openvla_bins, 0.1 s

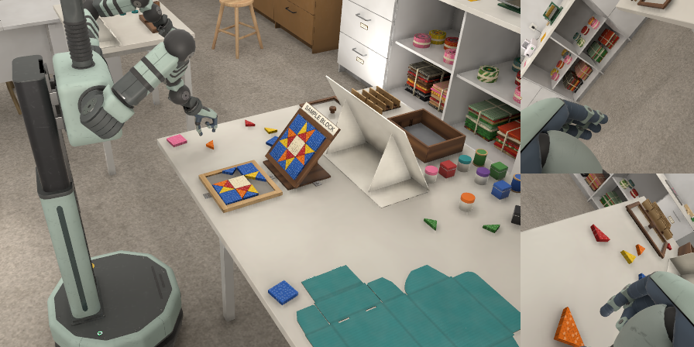R -189 -151 1976, -1 82 57, 86 -28 41, 23, tips 13 15 105, 13 64 105, 5 36 63, -8 34 56. L -317 -478 2211, -1 82 58, -86 28 -42, 81, tips 13 10 103, 18 -89 104, 3 -89 105, -11 -90 102. Base. Camera 1929, 0 -82 -57

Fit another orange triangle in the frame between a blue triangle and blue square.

129 131 130 128 128 128 74 128 128 128 128 128 128 128 128 128 128 128 128 128 128 128 128 128 128 255 128 128 128 128 128 128 128 128 128 128 128 128 128 128 128
